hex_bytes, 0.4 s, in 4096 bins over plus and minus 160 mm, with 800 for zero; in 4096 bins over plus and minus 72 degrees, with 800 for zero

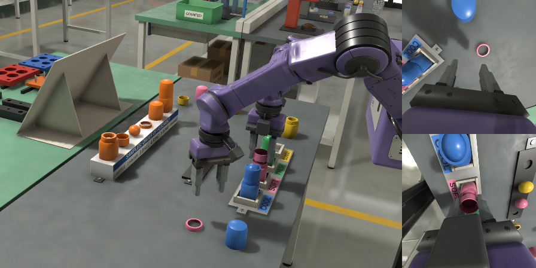R 217 590 1158, 0 100 0, -94 0 34, 39. L 70 593 973, 0 100 0, -93 0 -37, 52. Base. Camera 682, 4 42 90, 100 -9 0

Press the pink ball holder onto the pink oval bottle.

8047FF8A5800800800B68800800800800800800736800800800
